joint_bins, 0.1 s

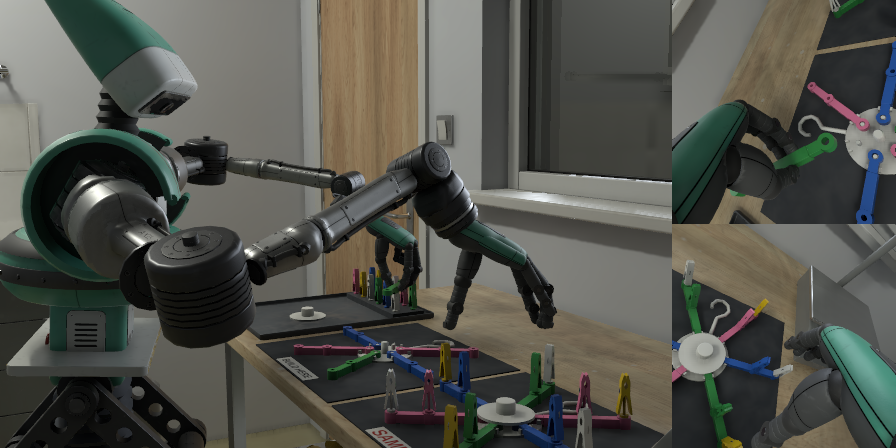R joints 63 66 -47 111 -120 79 -142, 524 -285 187, 0 0 -100, 100 0 0, 96, tips 15 -12 123, 21 106 124, 4 106 125, -13 107 122, -28 104 102. L joints 110 72 -112 107 88 -45 6, 517 273 121, 1 1 -100, -87 49 -1, 10, tips 15 -34 124, 24 -58 126, 7 -59 125, -10 -42 56, -22 -42 51. Torso joints 300. Base. Camera 187 -1243 441, 14 98 -13, 99 -14 -2

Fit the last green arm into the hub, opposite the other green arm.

128 128 128 128 128 128 128 255 128 128 128 128 128 128 128 128 128 128 128 128 128 128 128 120 121 129 121 139 133 109 0 128 128 128 128 128 128 128 128 128 128 128 128 128 128 128 128 128 128 128
